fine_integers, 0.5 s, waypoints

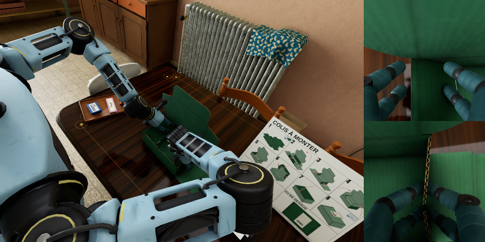R 489 -118 39, 35 -2 -94, -5 -100 0, 0, tips 19 -5 131, 19 8 131, -19 9 129, -19 -5 128. L 527 84 72, 64 -4 -76, -6 -100 0, 48, tips 18 32 131, 19 -32 131, -19 -33 131, -19 36 132. Base. Camera 125 -350 715, 53 44 -72, 73 -67 13
48933,-11778,3874,30830,-722,5549,0,1943,-465,13068,1857,763,13071,-1857,913,12884,-1857,-528,12804,52720,8413,7235,29271,-837,10696,4784,1837,3220,13065,1857,-3184,13107,-1857,-3253,13129,-1857,3578,13167,0,0,0

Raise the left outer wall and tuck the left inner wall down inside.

48910,-11847,3501,30850,-750,5384,0,1857,1874,11574,1857,-2762,10493,-1857,-153,12404,-1857,443,12331,51406,7847,5488,30083,-320,9757,3455,1836,2434,13118,1857,-2500,13113,-1857,-2559,13134,-1857,3239,13096,0,-2,-3
